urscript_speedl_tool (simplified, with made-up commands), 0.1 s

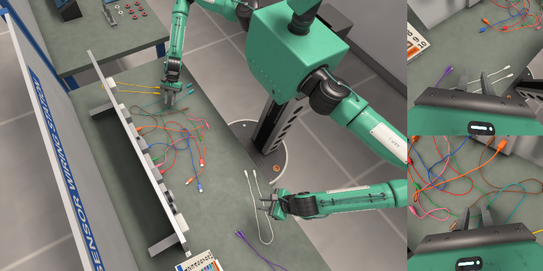R -152 1137 828, -15 82 -56, -97 0 25, 28. L 271 1032 247, -54 81 21, 37 0 93, 28. Base. Camera 1216, 3 88 48, 100 -3 0

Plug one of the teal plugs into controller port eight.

right: speedl(in_tool([-0.121, -0.074, -0.058, 0.45, -0.02, -0.72]), a=5)
right: rq_move(190)
left: speedl(in_tool([0.000, 0.000, 0.000, 0.00, 0.00, 0.00]), a=5)
left: rq_move(190)
set_base([0.000, 0.000, 0.00])
